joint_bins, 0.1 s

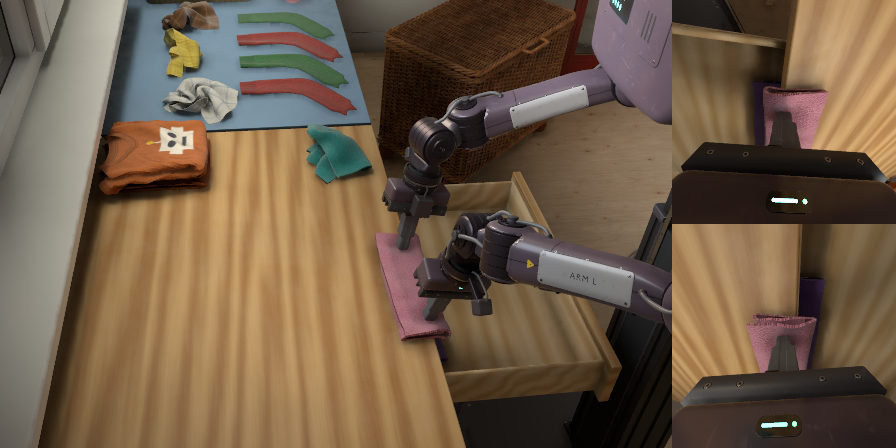R joints -22 -4 6 96 -22 -60 -80, 355 -177 783, 21 19 -96, -97 -4 -22, 0. L joints 9 23 -61 88 -21 -56 -6, 344 4 783, 22 -17 -96, 98 4 22, 0. Torso joints 888. Base. Camera 645 842 1717, -12 -75 -65, -99 13 3

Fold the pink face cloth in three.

128 128 128 128 128 128 128 0 128 128 128 128 128 128 128 0 128 128 128 128
